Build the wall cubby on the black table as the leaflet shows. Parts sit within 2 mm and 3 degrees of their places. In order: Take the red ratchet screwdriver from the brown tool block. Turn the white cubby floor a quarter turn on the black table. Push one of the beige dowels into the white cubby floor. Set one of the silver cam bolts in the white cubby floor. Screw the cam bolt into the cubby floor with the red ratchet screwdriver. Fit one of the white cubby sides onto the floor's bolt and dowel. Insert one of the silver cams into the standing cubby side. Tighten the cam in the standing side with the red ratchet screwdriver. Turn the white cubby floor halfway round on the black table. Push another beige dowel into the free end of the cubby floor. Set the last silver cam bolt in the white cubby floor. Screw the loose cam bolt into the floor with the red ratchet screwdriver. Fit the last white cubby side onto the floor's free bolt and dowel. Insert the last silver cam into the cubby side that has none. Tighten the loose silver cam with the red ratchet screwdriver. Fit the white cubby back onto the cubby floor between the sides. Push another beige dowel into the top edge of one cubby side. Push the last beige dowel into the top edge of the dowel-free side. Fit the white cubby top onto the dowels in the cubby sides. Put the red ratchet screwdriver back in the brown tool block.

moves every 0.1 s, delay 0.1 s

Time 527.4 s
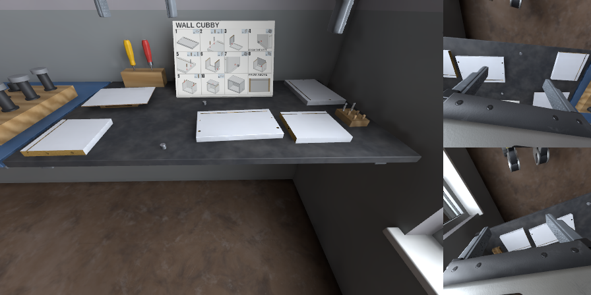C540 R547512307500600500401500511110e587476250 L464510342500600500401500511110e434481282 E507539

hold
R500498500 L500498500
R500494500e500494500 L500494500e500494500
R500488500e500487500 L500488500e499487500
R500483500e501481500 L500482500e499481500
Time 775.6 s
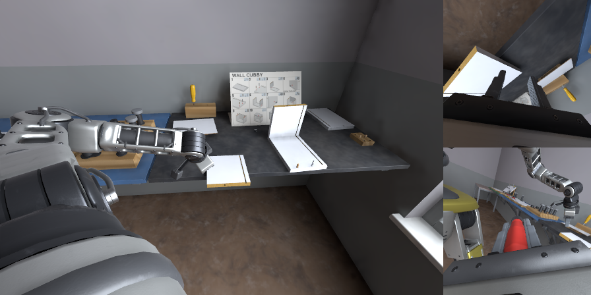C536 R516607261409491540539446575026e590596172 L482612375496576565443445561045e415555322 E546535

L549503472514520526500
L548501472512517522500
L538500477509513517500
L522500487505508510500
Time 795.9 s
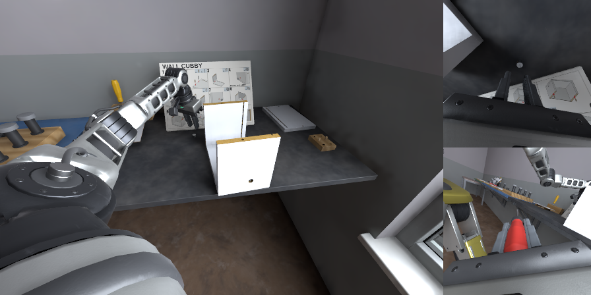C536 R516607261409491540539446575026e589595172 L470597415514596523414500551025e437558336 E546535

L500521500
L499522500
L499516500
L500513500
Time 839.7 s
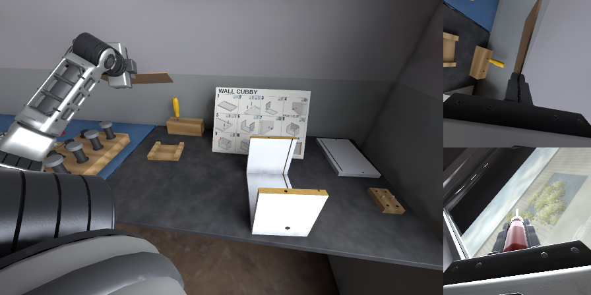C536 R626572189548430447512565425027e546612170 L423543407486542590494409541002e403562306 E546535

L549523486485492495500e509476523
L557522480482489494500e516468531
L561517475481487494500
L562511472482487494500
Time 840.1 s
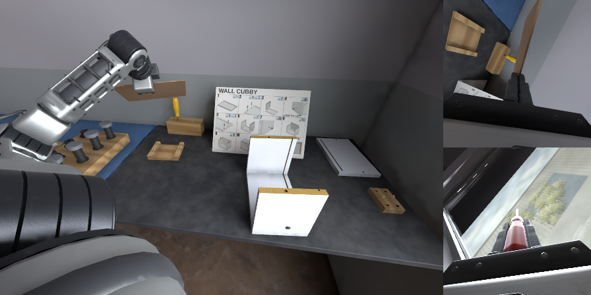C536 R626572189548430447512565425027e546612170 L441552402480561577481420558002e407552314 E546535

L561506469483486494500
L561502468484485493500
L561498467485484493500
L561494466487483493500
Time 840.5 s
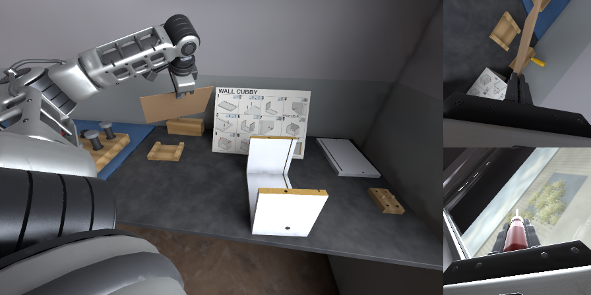C536 R626572189548430447512565425027e546612170 L464555391473577557464437569002e420531328 E546535

L562491466489482493500e553463514
L562490467490482493500e555468510
L562488467491481492500e554469504
L562488468493480491500e553472499
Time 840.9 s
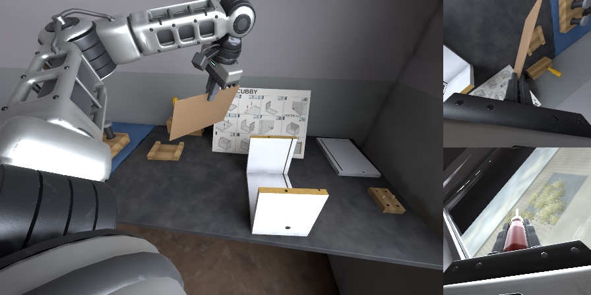C536 R626572189548430447512565425027e546612170 L490552377469589535441454566002e443515335 E546535

L562487470494480491500e553479496
L563487471494479490500e552480491
L564487472495478488500e550483488
L565488474497478487500e549490488
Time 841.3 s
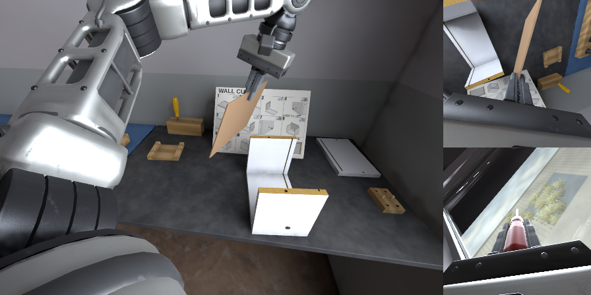C536 R626572189548430447512565425027e546612170 L520546363474596514417471547002e466505334 E546535

L567490477497478486500e548496487
L566491481497478486500
L556494486497481487500
L541496491498485490500
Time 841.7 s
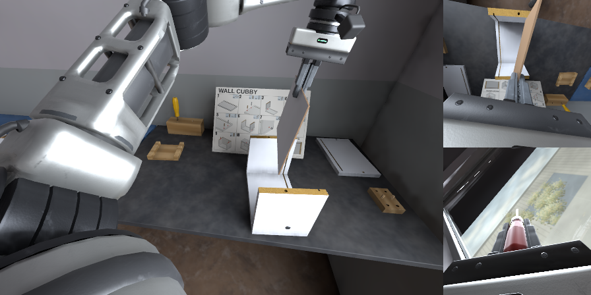C536 R626572189548430447512565425027e546612170 L545542354488599504403488522002e487502328 E546535

L522498497499492494500
hold
hold
L499499500
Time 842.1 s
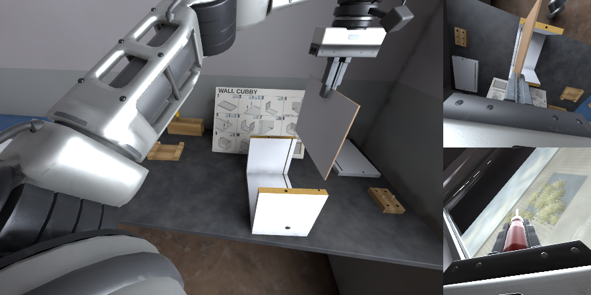C536 R626572189548430447512565425027e546612170 L559541350500600500400500504002e494504326 E546535

L500499500
hold
L500503501
L500509501499499500500
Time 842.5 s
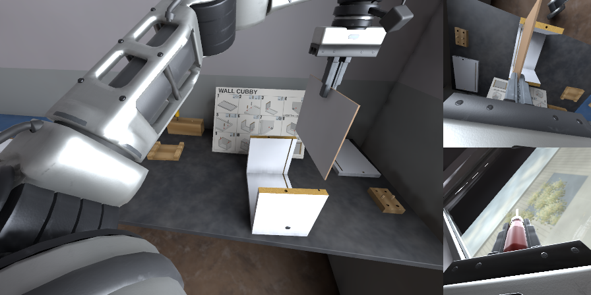C536 R626572189548430447512565425027e546612170 L559541350500600500400500504002e494504326 E546535

L499513502
L499513502498499500500
L499511501
L500509500
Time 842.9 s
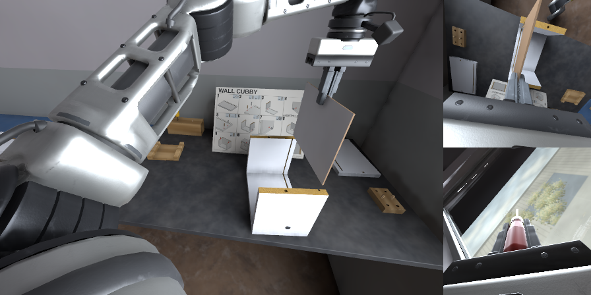C536 R626572189548430447512565425027e546612170 L559546351500600498400500503002e493506327 E546535

L500506500
hold
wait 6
L500501500
L500503500
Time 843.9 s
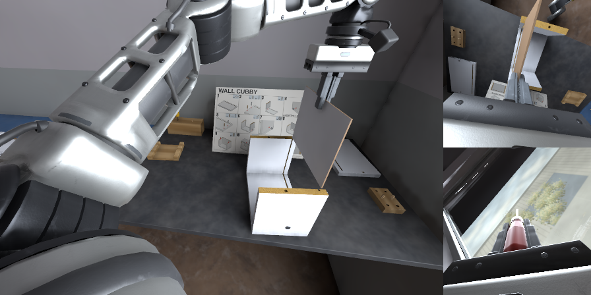C536 R626572189548430447512565425027e546612170 L559548351500600498400500503002e493507328 E546535

L500505500
L500505500e497499500
hold
hold
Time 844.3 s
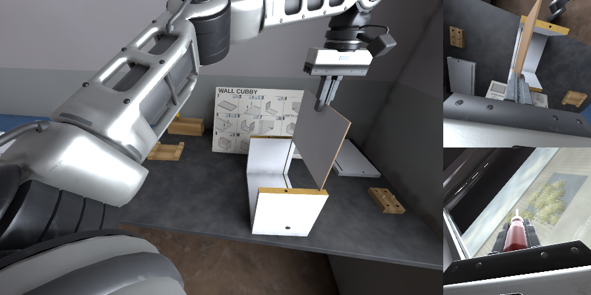C536 R626572189548430447512565425027e546612170 L559550351500600498400500503002e492507329 E546535

hold
L500500502
L500501503
hold
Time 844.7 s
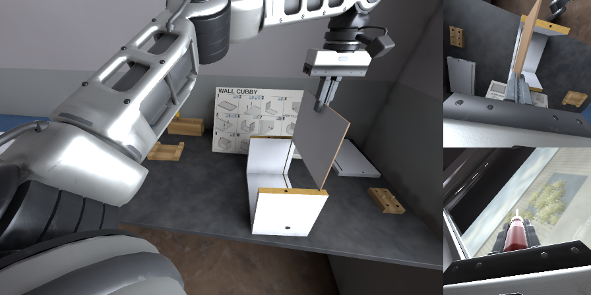C536 R626572189548430447512565425027e546612170 L559550352500600498400500503002e492507329 E546535

L500500501
hold
L500499500501500499500
hold
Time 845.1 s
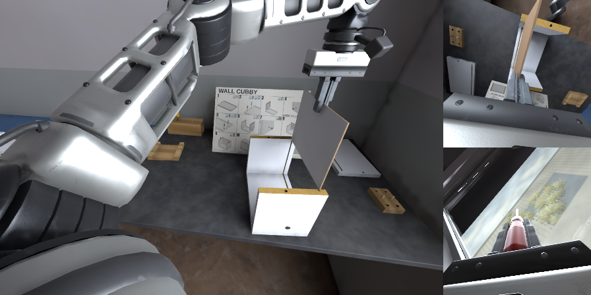C536 R626572189548430447512565425027e546612170 L559551352500600498400500503002e493508329 E546535

hold
L500501500501500500500
L500502499502501500500
L500502498503501500500
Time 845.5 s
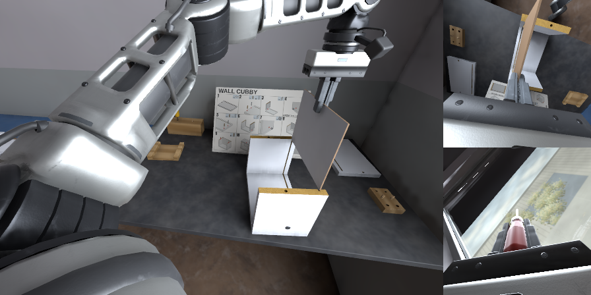C536 R626572189548430447512565425027e546612170 L559551352500600499400500503002e492507329 E546535

L500503498503500500500
L500504498
L500504499
hold
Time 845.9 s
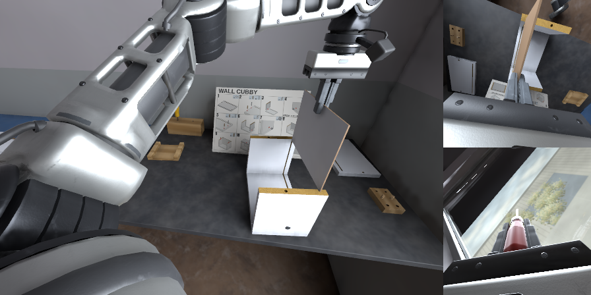C536 R626572189548430447512565425027e546612170 L559551351500600500400500503002e491507329 E546535

hold
L500502502501500500500
L500501503500500500500
L500500504499500500500
L501498503
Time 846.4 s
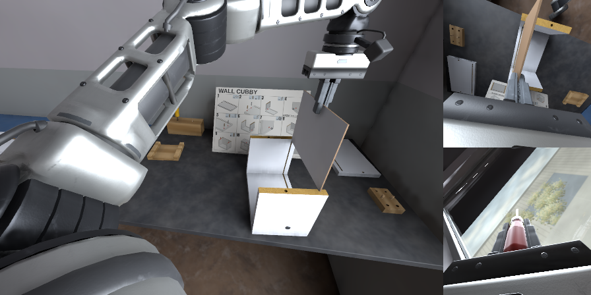C536 R626572189548430447512565425027e546612170 L559551352501600500400501503002e491507329 E546535

L500498502499500500500
hold
L500500500
hold
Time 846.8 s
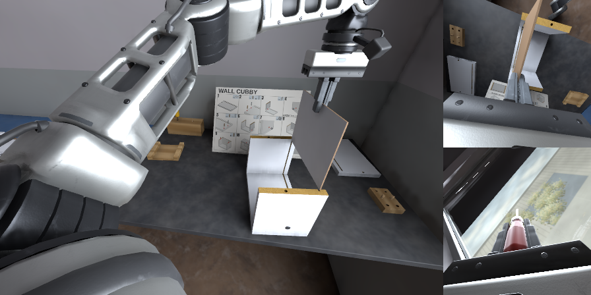C536 R626572189548430447512565425027e546612170 L559551352500600499400500503002e492508329 E546535

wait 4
L501499500
hold
L501500499
hold
hold
